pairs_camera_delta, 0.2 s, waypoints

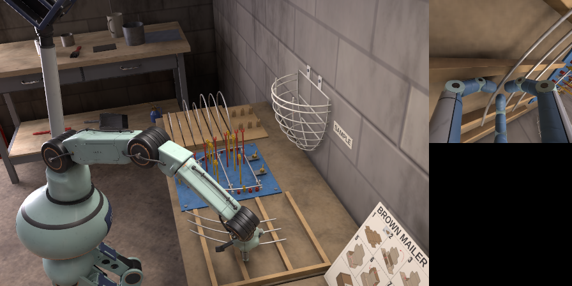R 107 336 1433, 11 44 89, 5 -90 44, 16, tips 0 -16 132, 14 8 133, -14 8 133. Base. Camera 1871, -7 -85 -53

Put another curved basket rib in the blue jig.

position x=+0 y=+0 z=+2 rotation rx=+0.0 ry=+0.1 rz=+0.0 grip=+1 thumb thumb_x=+0 thumb_y=+0 thumb_z=+0 index index_x=-1 index_y=+0 index_z=+0 middle middle_x=+0 middle_y=+0 middle_z=+0 | base forward=+0 left=+0 turn_left=+0.0
